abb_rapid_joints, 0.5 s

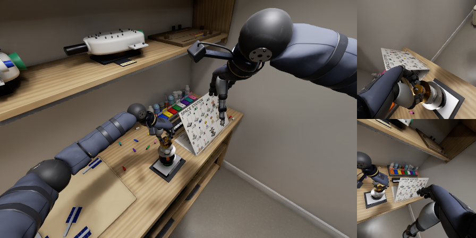R joints 106 42 -76 117 -104 97 -108, 491 -129 528, 0 0 -100, 100 0 0, 96, tips 15 -12 123, 21 106 124, 4 106 125, -13 107 122, -28 104 102. L joints 59 22 -60 74 70 -62 -21, 619 43 231, 0 1 -100, -49 87 1, 22, tips 17 -29 124, 23 -65 124, 7 -66 124, -9 -40 58, -21 -40 53. Torso joints 875. Base. Head -2 41. Camera 133 -2 776, 76 -3 -65, -3 -100 0
T_ROB_R: MoveAbsJ [105.6,42.2,-75.7,117.3,-104.2,96.8,-107.7], vmax, fine, tool0;
T_ROB_R: g_MoveTo 96.0;
T_ROB_R: Set_thumb [14.9,-12.0,123.1];
T_ROB_R: Set_index [21.1,105.7,124.2];
T_ROB_R: Set_middle [3.9,106.3,125.3];
T_ROB_R: Set_ring [-12.5,106.7,121.6];
T_ROB_R: Set_little [-28.1,104.4,102.2];
T_ROB_L: MoveAbsJ [58.7,22.1,-59.7,73.7,70.0,-62.4,-21.5], vmax, fine, tool0;
T_ROB_L: g_MoveTo 21.5;
T_ROB_L: Set_thumb [16.5,-29.0,123.9];
T_ROB_L: Set_index [23.2,-64.9,124.4];
T_ROB_L: Set_middle [6.5,-66.2,124.5];
T_ROB_L: Set_ring [-9.3,-39.7,57.9];
T_ROB_L: Set_little [-21.2,-40.0,52.7];
Set_torso [875.3];
Set_base [0.0,0.0,0.0];
Set_head [-2.0,40.7];

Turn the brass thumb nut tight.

T_ROB_R: MoveAbsJ [105.5,42.2,-75.7,117.2,-104.2,96.7,-107.8], vmax, fine, tool0;
T_ROB_L: MoveAbsJ [67.6,8.4,-58.0,39.8,91.2,-84.3,-82.9], vmax, fine, tool0;
T_ROB_L: g_MoveTo 8.7;
T_ROB_L: Set_thumb [16.6,-28.2,123.9];
T_ROB_L: Set_index [23.2,-66.3,124.6];
T_ROB_L: Set_middle [6.4,-67.4,124.5];
T_ROB_L: Set_ring [-9.1,-39.5,57.3];
T_ROB_L: Set_little [-20.9,-40.1,52.6];
Set_base [-0.2,0.0,0.0];
